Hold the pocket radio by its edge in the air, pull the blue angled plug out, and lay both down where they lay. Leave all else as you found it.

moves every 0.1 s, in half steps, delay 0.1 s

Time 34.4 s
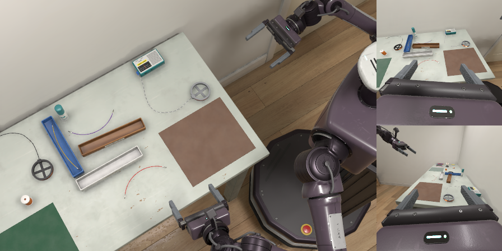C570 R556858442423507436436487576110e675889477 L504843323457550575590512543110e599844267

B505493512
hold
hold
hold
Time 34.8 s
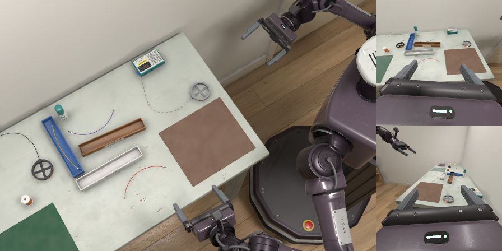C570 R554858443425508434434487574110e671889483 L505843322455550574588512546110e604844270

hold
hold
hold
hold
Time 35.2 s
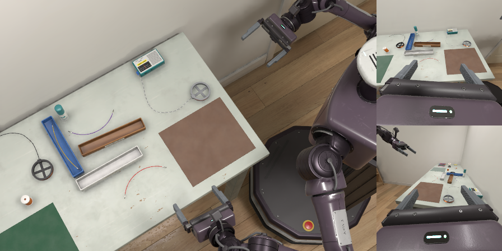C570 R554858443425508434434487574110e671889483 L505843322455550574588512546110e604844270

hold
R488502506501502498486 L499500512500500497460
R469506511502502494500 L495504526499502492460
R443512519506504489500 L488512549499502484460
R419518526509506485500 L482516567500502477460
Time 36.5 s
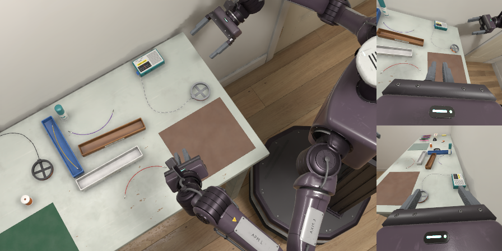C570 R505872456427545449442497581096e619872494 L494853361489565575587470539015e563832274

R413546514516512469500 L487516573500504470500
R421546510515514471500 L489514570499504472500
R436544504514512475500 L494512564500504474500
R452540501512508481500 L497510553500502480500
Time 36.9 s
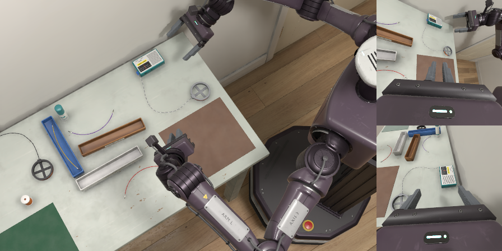C570 R486883459435566462449500586096e600859487 L491857377506566575579450537015e546830283

R468530498506504489500 L498506536501502486500
R482520497502502497500 L499502522500502490500
R492510497 L503500510
L505498504
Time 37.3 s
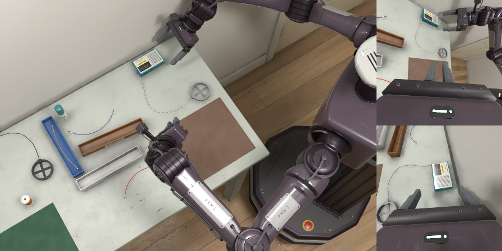C570 R479889459439572466451500587096e594855483 L490859384515565575573442536015e540830288

hold
hold
hold
hold
R506496499
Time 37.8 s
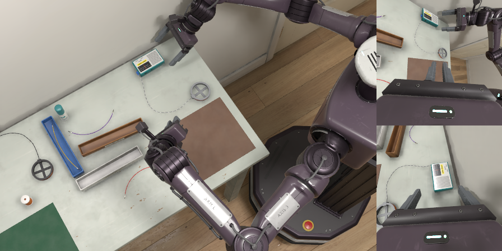C570 R479889458439572466451500587096e594855483 L490859384514565575573442536015e540830288

L504496501
hold
hold
hold
R498506496
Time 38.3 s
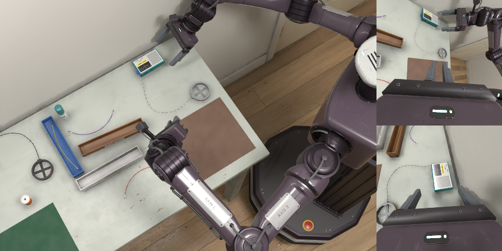C570 R479889458439572466451500587096e594855483 L490859384514565575573442536015e541830288

R490512493
R483520489
R477526487
R478528486
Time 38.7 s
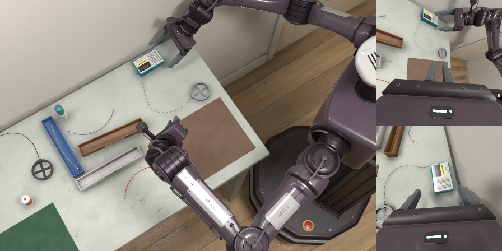C570 R476893457439572466451500587096e591854479 L490859384514565575573442536015e540830288

R481524488
R488516493
R494508495
R500502497
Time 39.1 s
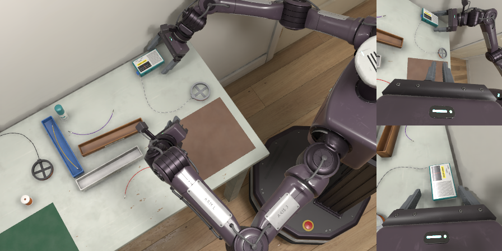C570 R471898454439572466451500587096e588853475 L490859384514565575573442536015e540830288

hold
R504500501500502500460
R504498501500500500460
R504498501500500500460
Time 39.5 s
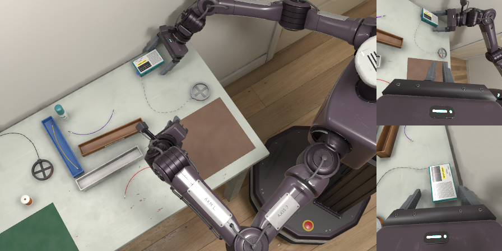C570 R471898454439572466452500588096e588853475 L490859384514565575573442536015e540830288

hold
R504498498499500502460
R504498498499500502463
hold
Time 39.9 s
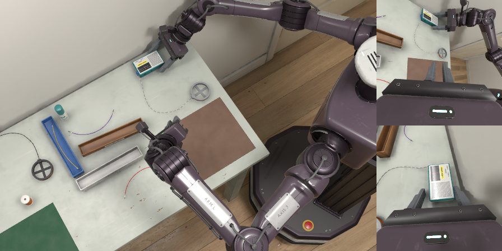C570 R471898454439571466452500588060e588853475 L490859384514565575573442536015e541830288

R504498501
hold
hold
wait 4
R508488496 L499500512501500496500
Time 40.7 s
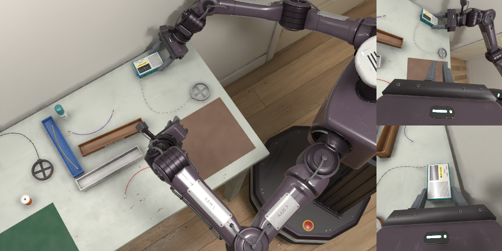C570 R471898454439571466452500588060e588853475 L490859384514565575573442536015e540830288

R513476493 L493502525500500490500
R519462489496494505500e507508508 L486508547499502479500
R527456485490488510500 L484510566499504472500e437490575
R531460486486484515500 L484512576499506469500e436484590
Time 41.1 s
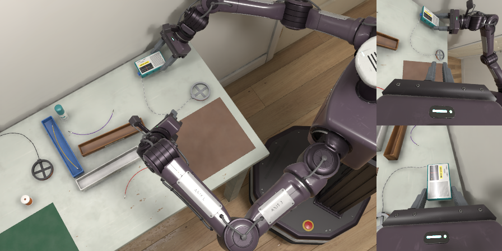C570 R474892452438568462448501586060e591856478 L487861394525562574564432535015e531829298

R537462485484480518500 L489512577500504467500e445484591
R541464486484478518500 L495514575500504467500e455482594
R548468487485478519500 L498514572500504467500e463480598
R554472489484478521500 L503516571498504466500e467484598
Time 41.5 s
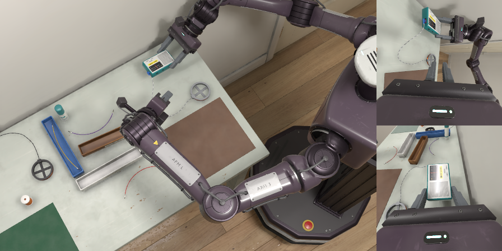C570 R483884449437554445435502576060e599863484 L484864411544553573545417533015e521825318

R559476492483478519500 L509518570500504467500
R558478494485480516500 L511518564501502473500
R552484495487484513500 L513518555500502480500
R541490496490488510500 L512512540500502490500
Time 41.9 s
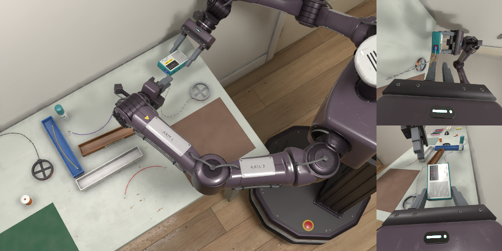C570 R495880447440540430425501566060e608870488 L486869425556542571527409532015e517825336

R527492498495492506500 L510508526500500497500
R514494498498496503500e505496506 L509502512
Re500494503 L506500502
hold
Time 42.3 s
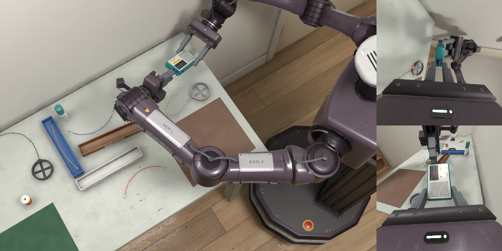C570 R498879447442536427422501563060e610871489 L487870429557542571526409532015e516827338

hold
hold
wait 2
L507498500
hold
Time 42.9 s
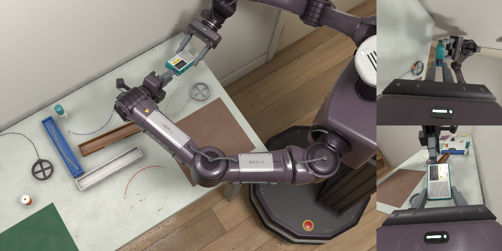C570 R498880447442536427422501563060e610871489 L487870429557542571526409532015e516827338

hold
hold
L510502507500502497500
L515504514499504494500
L515506517500504497500
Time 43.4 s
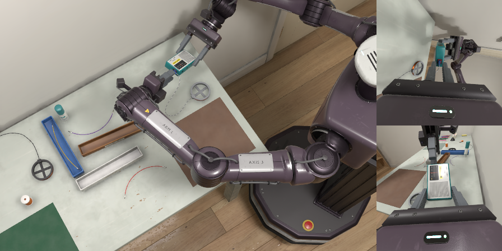C570 R498880447442536427422501563060e610871489 L488871430558541570525409532015e516827341

L513504513
L511502506
hold
hold
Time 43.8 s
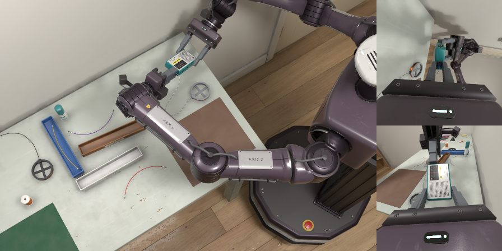C570 R498880447442536427422501563060e610871489 L489871432560541569525409532015e516828341

hold
L504500501500500500484
hold
hold
hold
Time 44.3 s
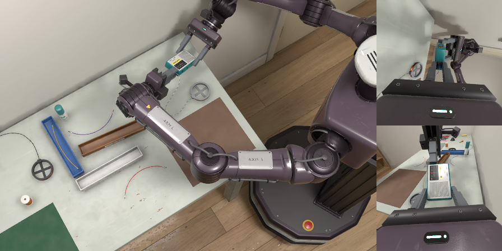C570 R498880447442536427422501563060e610871489 L489872432560540569525409532013e516828341

hold
hold
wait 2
L504496498
L502496497
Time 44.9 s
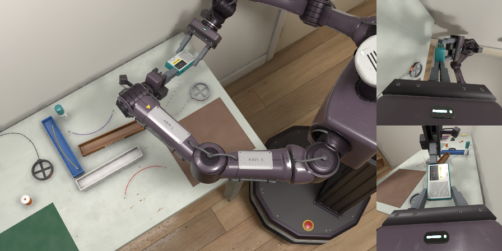C570 R498880447442536427422501563060e610871489 L489872432560540569525409532004e516828341

L499494494
L496492492
L494492488
L491490485
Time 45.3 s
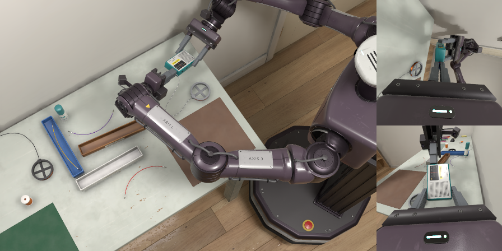C570 R497879446441536427422501563060e610871489 L489871431560540569525409532003e516826342

L491490485
L496492489
L499494492
L499494494
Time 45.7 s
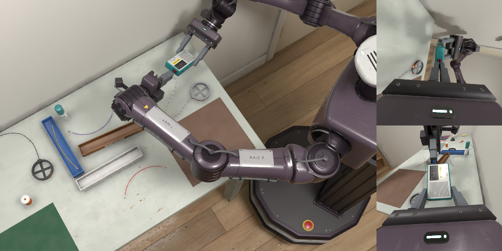C570 R498880447442536427422501563060e610871489 L486869428560540569525409532003e516825342

hold
hold
hold
R496500502500502500500 L496502502498498503500
R486502502502506497500 L482508507497496508500
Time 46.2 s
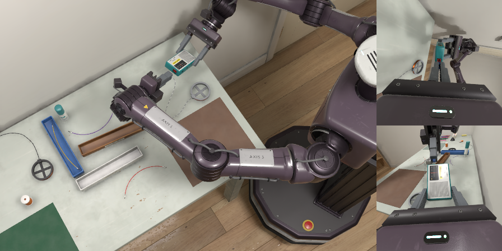C570 R498880447442536427422501563060e610871489 L485869428559541569525409532003e516824342

R474504505506510492500 L465516513496492515500
R464508508510514490500 L452522516494490521500
R460510509511516489500 L447526517490488523500
R459512511510518487500 L445526518490486525500
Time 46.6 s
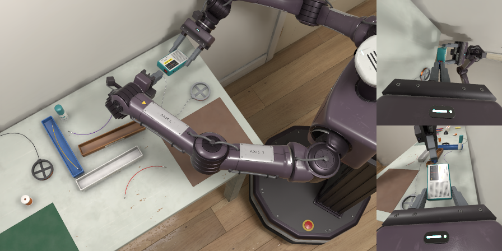C570 R489882449438546436429502570060e605867487 L474874431548552571535415539003e517823349

R463512512510518487500 L448528518489486527500e505508539
R467514510513518487500 L455530516489486527500e503512535
R469514511513518487500 L461530515490488525500e502512524
R473514509510518487500 L463532512490488525500e503512512
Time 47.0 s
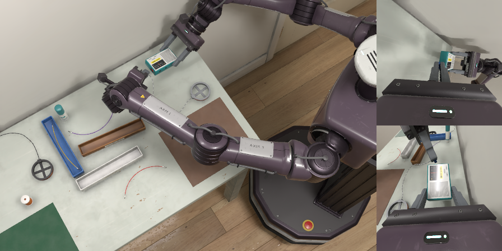C570 R481886451436558450440503580060e598861484 L463881435530565570547426549003e517825354

R477516510510518487500 L466532512490486525500e501516506
R479516511511516489500 L471530511490486525500
R481518511511514489500 L477530510490488525500
R485518509510514490500 L481528508493490522500
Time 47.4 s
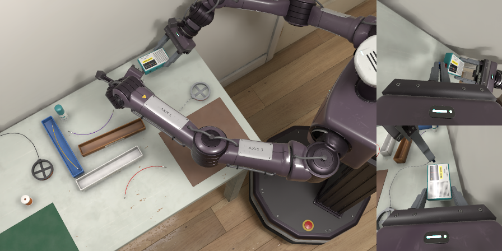C570 R475890453436567461449501586060e594858481 L456888438512573567554438558003e517827353

R487522507505508494500 L487528507495492516500
R487524507 L492528507497494510500
R491522508 L496526505
R496518505 L502524504
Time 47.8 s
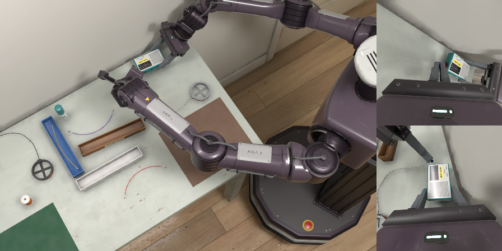C570 R471896455438571466453501589060e590854477 L452895439500576565557446563003e516830350

R500512503 L505516504
R504506501 L504508501
R504500501
R504498501
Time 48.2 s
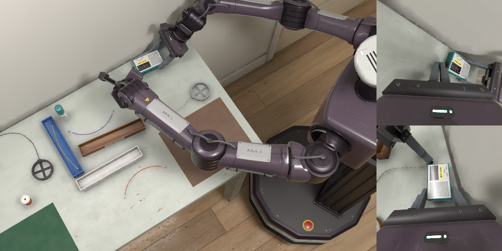C570 R471898456437571467454501589060e589854476 L452898440500576565557446563003e517832352

hold
hold
R504498501502502501520 L504498501500500500511
hold
L506498499
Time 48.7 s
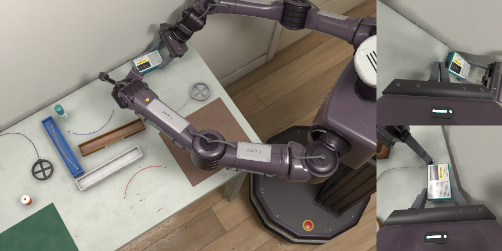C570 R471898456437571468454500589060e589855476 L452898440500576565557446562003e517832353

hold
hold
hold
R507494500 L505494496
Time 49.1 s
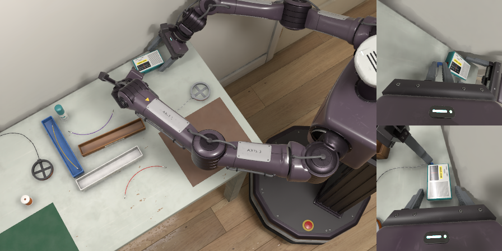C570 R471898456437571468454500589080e589855476 L452898440500576565557446562014e517832352

R515486504 L507486490
R527474508 L511472483
R541460509 L516456477
R548448507 L522446474500500500540
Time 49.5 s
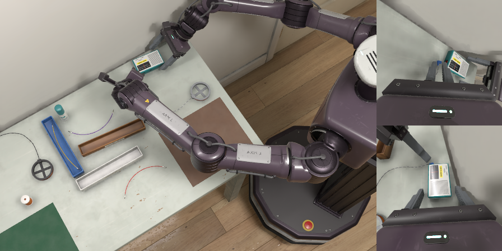C570 R474895457437571468454500589080e593856481 L453894437500576565556446563014e516829346

R552446502 L528442474500500500540
R554446496 L530440478500500500540
R553446493 L532440482498500499540
R550450491498498499500e513502513 L534446486498500499540
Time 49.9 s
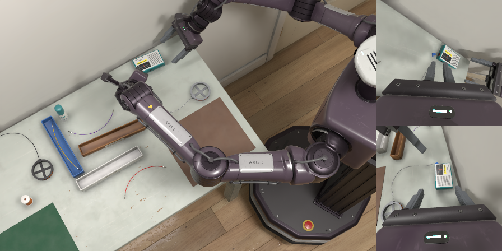C570 R485883457437570468454500589080e600858488 L458881432500576565556446563033e517824336

R546456490e511496511 L531450489500502500530
R534466488e509488515 L525462491
R522476491e507486513 L518476493
R514488495e502490507 L510486497
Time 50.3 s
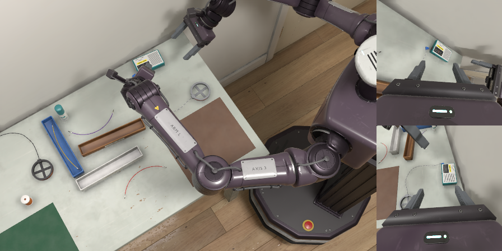C570 R494874455437570467454500589080e603857491 L463872429500576565557447563070e518822330

Re500494503
L504498501
hold
hold
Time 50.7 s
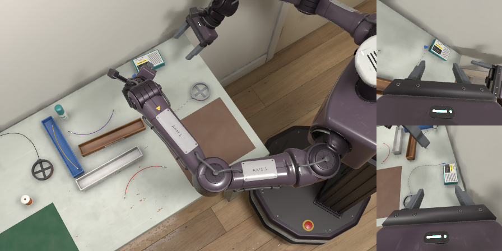C570 R494873455437571467454500589080e603856492 L464871429501576565557446563070e518821330

hold
hold
hold
hold
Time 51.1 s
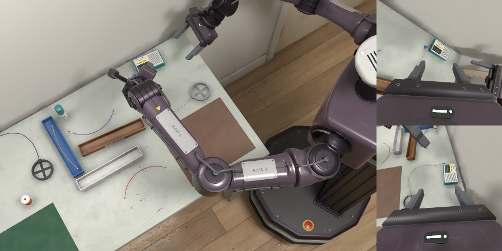C570 R494873455437571467454500589080e603856492 L464871429501576565557446563070e518821330

hold
hold
